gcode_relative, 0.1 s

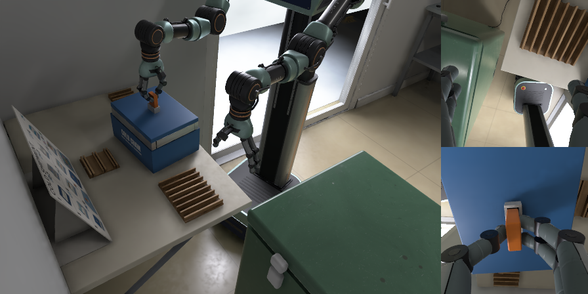R 609 -179 1071, 1 0 -100, 99 -14 1, 10, tips 0 -15 145, 12 12 146, -12 13 146. L 656 238 1086, 0 0 -100, 0 -100 0, 126, tips 0 75 145, 12 -74 147, -12 -74 147. Base. Camera 1313 683 1806, -60 -46 -66, -65 76 7

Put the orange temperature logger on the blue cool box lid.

T1 G91 G1 X-0.1 Y-0.4 Z-3.0 A0.0 B0.0 C0.0 S0.0
